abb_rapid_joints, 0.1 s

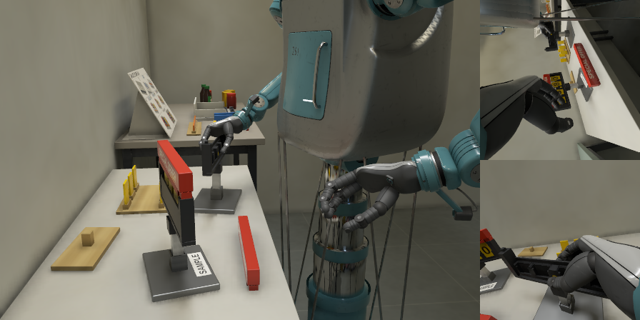R joints -54 42 3 123 76 2 19, 262 -267 922, 38 73 -57, 89 -45 2, 30, tips 14 24 124, 21 69 125, 4 69 126. L joints -19 94 -63 121 70 52 -84, 236 342 944, 82 4 -58, -17 97 -17, 33, tips 15 -23 124, 21 -71 125, 4 -71 125. Torso joints 419. Base. Camera 610 893 1216, -33 -91 -26, -94 35 -1
T_ROB_R: MoveAbsJ [-53.7,42.4,2.8,122.6,76.1,2.3,19.0], vmax, fine, tool0;
T_ROB_R: g_MoveTo 29.7;
T_ROB_R: Set_thumb [14.5,24.4,124.4];
T_ROB_R: Set_index [20.8,69.0,125.3];
T_ROB_R: Set_middle [3.6,69.3,125.8];
T_ROB_L: MoveAbsJ [-18.7,94.0,-63.3,121.3,69.6,51.9,-84.3], vmax, fine, tool0;
T_ROB_L: g_MoveTo 33.4;
T_ROB_L: Set_thumb [15.3,-22.8,124.3];
T_ROB_L: Set_index [20.7,-71.0,125.2];
T_ROB_L: Set_middle [3.8,-71.3,125.4];
Set_torso [418.5];
Set_base [0.0,0.0,0.0];

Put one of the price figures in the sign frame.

T_ROB_R: MoveAbsJ [-53.7,41.9,3.2,122.8,76.1,1.7,18.8], vmax, fine, tool0;
T_ROB_R: g_MoveTo 29.6;
T_ROB_R: Set_thumb [14.5,24.4,123.9];
T_ROB_R: Set_index [21.3,68.4,125.3];
T_ROB_R: Set_middle [3.6,70.0,125.8];
T_ROB_L: g_MoveTo 33.7;
T_ROB_L: Set_thumb [15.5,-22.9,124.3];
T_ROB_L: Set_index [20.7,-70.8,125.2];
T_ROB_L: Set_middle [3.8,-71.5,125.3];
Set_base [-0.1,-0.2,0.0];
